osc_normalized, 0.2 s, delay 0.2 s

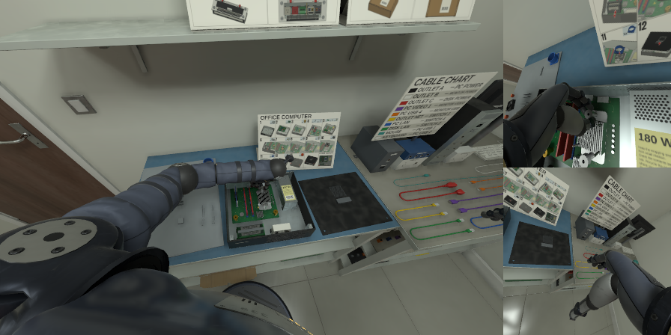R 410 -410 374, 0 0 -100, 100 0 0, 96, tips 15 -12 123, 21 106 124, 4 106 125, -13 107 122, -28 104 102. L 551 142 63, -7 -16 -98, -43 -89 17, 11, tips 16 -34 124, 23 -59 124, 6 -60 125, -10 -41 64, -21 -39 58. Base. Camera 122 27 727, 60 24 -76, 37 -93 0

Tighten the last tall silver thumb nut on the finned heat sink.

[0.000, 0.000, 0.000, 0.000, 0.000, 0.000, -1.00, 0.000, 0.000, 0.000, 0.000, 0.000, 0.000, 0.000, 0.000, 0.000, 0.000, 0.000, 0.000, 0.000, 0.000, 0.000, 0.000, 0.000, 0.000, 0.025, -0.009, -0.695, 1.00, -0.004, 0.010, 0.008, 0.000, 0.000, 0.000, 0.000, -0.006, 0.008, 0.000, 0.000, 0.000, 0.000, -0.006, -0.011, 0.000, 0.000, 0.000]
